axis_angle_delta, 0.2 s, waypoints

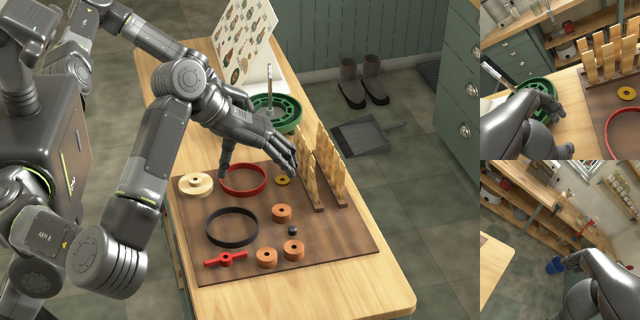R 456 -204 514, 7 -6 -100, 99 9 7, 96, tips 15 -12 123, 21 106 124, 4 106 125, -13 107 122, -28 104 102. L 383 492 110, 8 -21 -97, -87 -49 4, 40, tips 15 -20 124, 24 -74 125, 7 -74 125, -10 -40 66, -22 -39 60. Base. Camera 502 -1255 1357, -5 79 -62, 100 4 -4

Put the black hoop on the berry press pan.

right position: 0.0 0.0 0.0
left position: 0.2 -7.0 0.2; rotation: -0.05 0.00 -1.00 15.7; thumb: 0.0 0.0 0.0; index: 0.0 0.1 0.0; ring: 0.0 0.0 0.0; little: 0.0 0.0 0.0
base: 0.0 0.0 0.0
